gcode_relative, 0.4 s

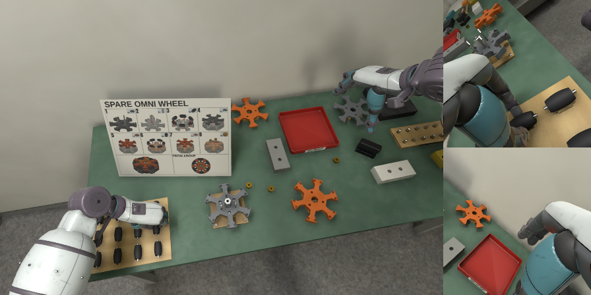R 704 -342 1104, 0 0 -100, 100 0 0, 119, tips 21 -14 152, 30 130 154, 6 130 155. L 694 292 812, 0 -1 -100, 21 98 -1, 7, tips 21 -37 153, 24 -75 154, 9 -54 88. Base. Camera 397 148 1687, 48 -16 -86, -36 -93 -3

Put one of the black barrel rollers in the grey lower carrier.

T2 G91 G1 X1.4 Y-10.8 Z73.0 A-0.9 B1.8 C9.0 S0.0
T2 M100 (middle) 0.0 -0.2 -3.7
